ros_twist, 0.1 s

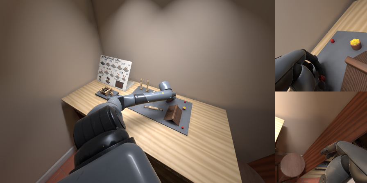R 541 -275 1139, 0 0 -100, 100 0 0, 96, tips 17 -13 122, 29 106 123, 6 107 125, -18 107 121. L 625 429 822, 0 0 -100, -99 -16 0, 3, tips 17 -30 108, 25 -56 109, 6 -44 75, -13 -40 67. Base. Head 60 39. Camera 94 74 1399, 39 67 -63, 87 -50 0

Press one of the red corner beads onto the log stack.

right_twist: {linear: {x: 0.000, y: 0.000, z: 0.000}, angular: {x: 0.00, y: 0.00, z: 0.00}}
right_gripper: {position: 0.096}
right_thumb: {thumb_x: 0.000, thumb_y: 0.000, thumb_z: 0.000}
right_index: {index_x: 0.000, index_y: 0.000, index_z: 0.000}
right_middle: {middle_x: 0.000, middle_y: 0.000, middle_z: 0.000}
right_ring: {ring_x: 0.000, ring_y: 0.000, ring_z: 0.000}
left_twist: {linear: {x: -0.162, y: 0.137, z: 0.060}, angular: {x: 0.01, y: 0.00, z: -0.07}}
left_gripper: {position: 0.000}
left_thumb: {thumb_x: -0.001, thumb_y: -0.011, thumb_z: -0.004}
left_index: {index_x: 0.000, index_y: 0.009, index_z: 0.001}
left_middle: {middle_x: 0.000, middle_y: 0.000, middle_z: 0.000}
left_ring: {ring_x: 0.000, ring_y: 0.000, ring_z: 0.000}
cmd_vel: {linear: {x: 0.000, y: 0.000}, angular: {z: 0.00}}
head: {pan: 0.00, tilt: 0.00}
